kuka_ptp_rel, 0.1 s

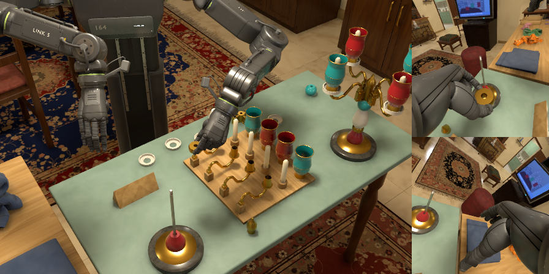R joints 109 22 -109 97 68 -68 82, 575 -25 368, 0 0 -100, 100 0 0, 81, tips 13 -10 103, 18 89 104, 3 90 105, -11 90 102, -24 88 86. L joints 32 54 -33 105 74 -56 29, 530 200 266, -11 -52 -85, -98 19 1, 18, tips 13 -18 104, 12 -60 105, 5 -37 53, -9 -36 47, -18 -35 43. Torso joints 819. Base. Camera 1412 151 1090, -74 6 -67, 9 100 -1

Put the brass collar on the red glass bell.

L: PTP_REL {A1 3.01, A2 -3.65, A3 -1.13, A4 -2.61, A5 -4.77, A6 -1.52, A7 4.56}
L: GRIP(3.3)
